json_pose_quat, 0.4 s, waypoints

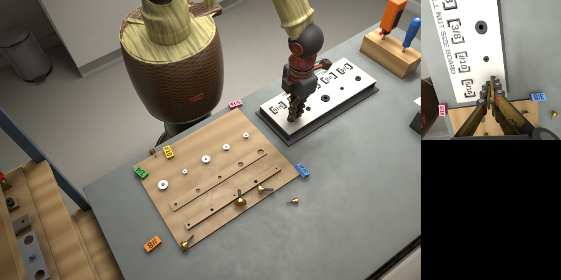R 512 201 70, 0 0 -100, 100 1 0, 0. Base. Camera 1026 -256 891, -55 19 -81, 45 89 -9
{"arm": {"position": [0.512, 0.201, 0.070], "rotation": [0.003, -0.705, -0.709, 0.000], "gripper": 0.000}, "base": [0.000, 0.000, 0.000]}

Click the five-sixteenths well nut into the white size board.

{"arm": {"position": [0.511, 0.194, 0.055], "rotation": [0.001, -0.704, -0.710, 0.002]}}
